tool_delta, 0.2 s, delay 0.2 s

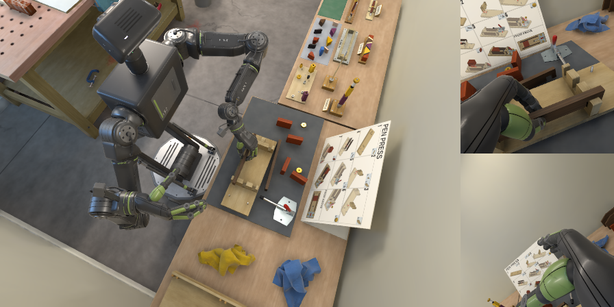R -122 607 169, 77 9 63, 63 -5 -77, 96, tips 15 -12 123, 21 106 124, 4 106 125, -13 107 122, -28 104 102. L 43 946 393, -12 92 -36, -92 3 39, 6, tips 13 -37 124, 17 -58 125, 4 -58 125, -10 -43 57, -21 -42 51. Base. Camera 1030, -2 92 40, 100 2 0

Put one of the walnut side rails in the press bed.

R500500500500500500500 L499500502500500500494t507463479i503522490m501518490r499499499l500501500
